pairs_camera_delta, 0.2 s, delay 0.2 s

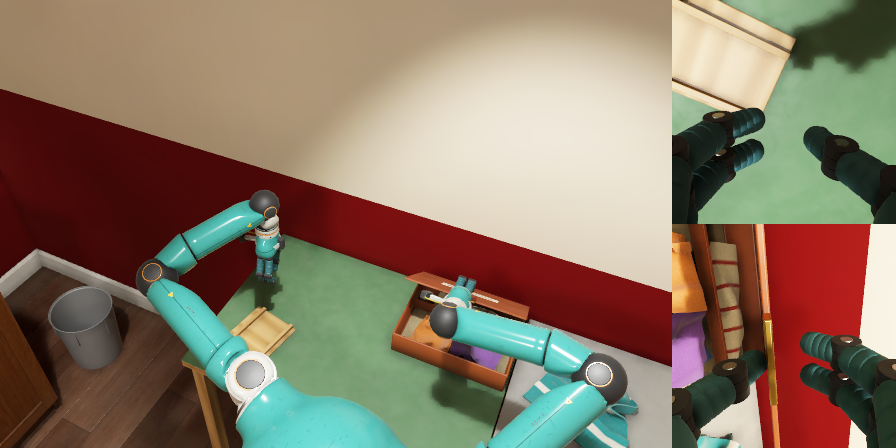R 309 173 1453, 35 -10 93, 23 -95 -19, 21, tips 0 -20 146, 12 18 146, -12 18 146. L -171 128 1601, 0 74 67, 27 -65 72, 25, tips 0 21 145, 12 -20 146, -12 -21 146. Base. Camera 1336, 0 -75 -66

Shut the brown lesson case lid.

R: position x=-9 y=+35 z=+7 rotation rx=-1.8 ry=-0.5 rz=+0.6 grip=-1 thumb thumb_x=+0 thumb_y=+0 thumb_z=+0 index index_x=+0 index_y=+0 index_z=+0 middle middle_x=+0 middle_y=-1 middle_z=+0 | L: position x=+0 y=+0 z=+0 thumb thumb_x=+0 thumb_y=+0 thumb_z=+0 index index_x=+0 index_y=-1 index_z=+0 middle middle_x=+0 middle_y=+0 middle_z=+0 | base forward=+0 left=+0 turn_left=+0.0
